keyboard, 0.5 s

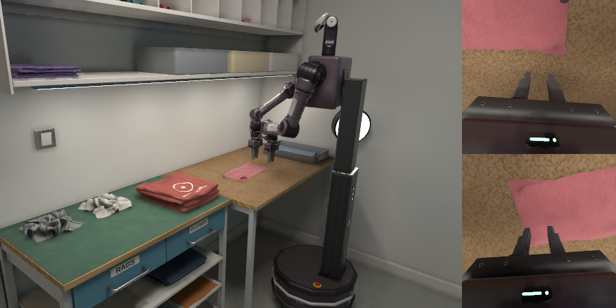R 180 643 2181, 0 100 0, -59 0 -81, 31. L 278 641 2107, 0 100 0, 59 0 81, 30. Base. Camera 1517, 1 28 96, 100 -3 0

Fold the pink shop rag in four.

L> d1 B 61 -64 4.8
